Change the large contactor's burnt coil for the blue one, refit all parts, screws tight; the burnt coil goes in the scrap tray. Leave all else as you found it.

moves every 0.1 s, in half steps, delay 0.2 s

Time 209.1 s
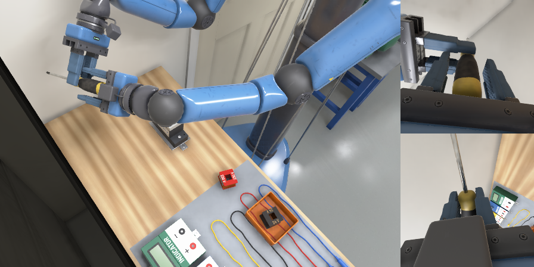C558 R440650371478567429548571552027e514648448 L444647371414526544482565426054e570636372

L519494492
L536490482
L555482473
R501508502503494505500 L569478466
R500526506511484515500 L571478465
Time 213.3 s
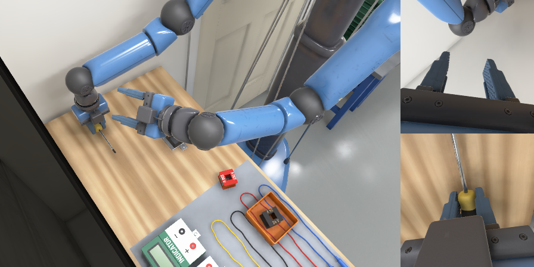C558 R435723386500600501422501438027e498643431 L466652359414526544482565426054e584657370

hold
hold
hold
hold
R500500500
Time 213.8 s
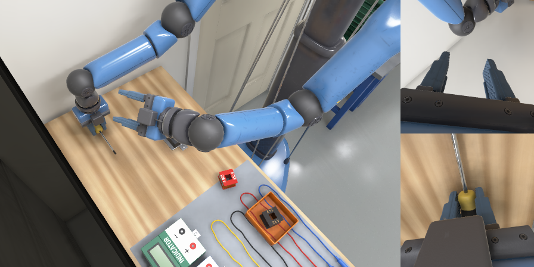C558 R436723386500600500422500438027e498643431 L466652360414526544482565426054e584657370

R502514501498498499500
R502528499
R502528501
R500518500
R500508500 L500500500
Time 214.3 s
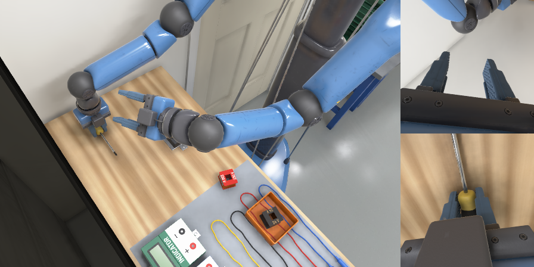C558 R436727386500600500422500437027e497642430 L466652360414526544482565426054e584657370

hold
hold
hold
R502500501500500500500
R500500500500500500520
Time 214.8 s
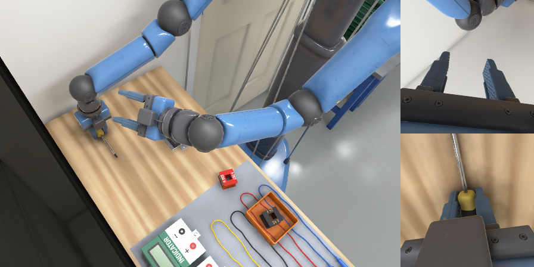C558 R436729386500600500422500437027e496641429 L466652360414526544482565426054e584657370

hold
hold
hold
hold
hold
R500492500
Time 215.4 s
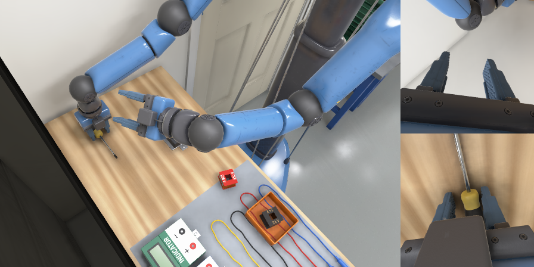C558 R436729386500600500422500437047e495640429 L466652359414526544482565426054e584657370

R502478501
R504458501
R505438503
R512426509
R521420516
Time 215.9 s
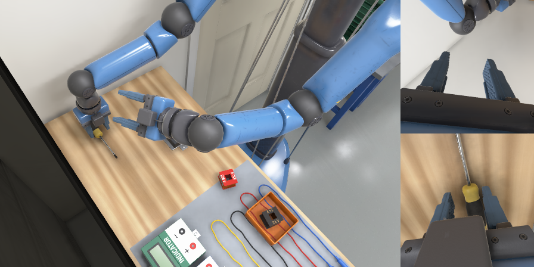C558 R436722386500600500422500437047e498644431 L466652359414526544482565426054e584657370

R523428516
R517448513
R510472509
R503490503
hold
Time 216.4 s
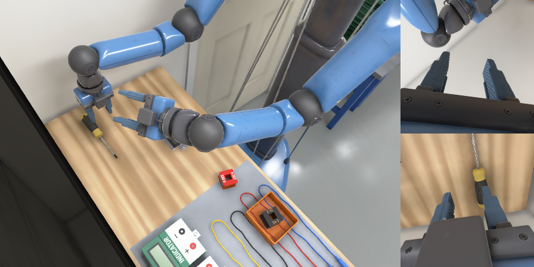C558 R441705389500600499422499437047e505651436 L466652360414526544482565426054e584657370

hold
hold
hold
hold
hold
hold
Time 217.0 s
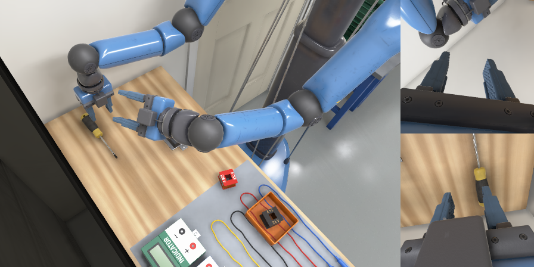C558 R441704389500600500422500437047e505651436 L466652359414526544482565426054e584657370

hold
hold
hold
hold
hold
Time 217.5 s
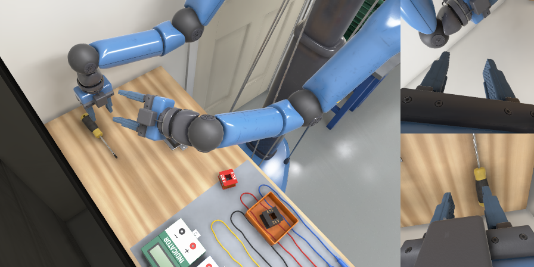C558 R441704389500600500422500437047e505651436 L466652359414526544482565426054e584657370

hold
hold
hold
hold
hold
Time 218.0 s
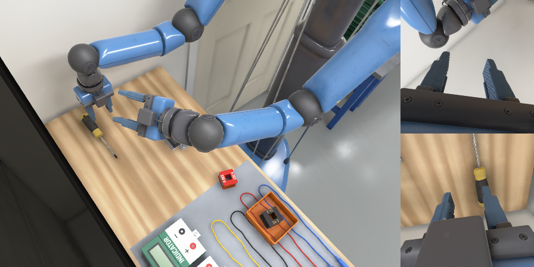C558 R441704389500600500422500437047e505651436 L466652360414526544482565426054e584657370

done
